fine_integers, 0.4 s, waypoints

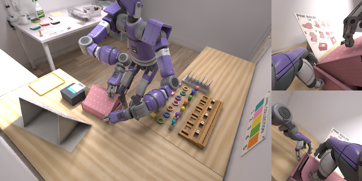R 452 186 150, 26 9 -96, 94 22 28, 48, tips 15 14 125, 24 76 125, 6 77 125, -10 40 66. L 541 243 52, -5 -55 -83, -92 35 -18, 47, tips 15 -16 125, 24 -78 125, 6 -78 125, -10 -40 66. Base. Camera 933 670 838, -60 -41 -69, -63 77 9
45226,18561,15008,18399,23293,3537,4790,1507,1352,12455,2387,7627,12493,637,7657,12522,-994,3981,6566,54103,24303,5238,14808,-22664,6414,4668,1488,-1631,12515,2380,-7828,12545,602,-7770,12486,-982,-4039,6570,0,0,0

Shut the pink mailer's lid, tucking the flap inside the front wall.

46585,18766,13870,18383,23280,3553,3442,1590,1828,12455,2414,7676,12488,638,7640,12517,-996,3979,6575,54100,24284,5192,14807,-22653,6414,4651,1488,-1631,12415,2362,-7663,12552,602,-7804,12473,-980,-4039,6580,14,7,0
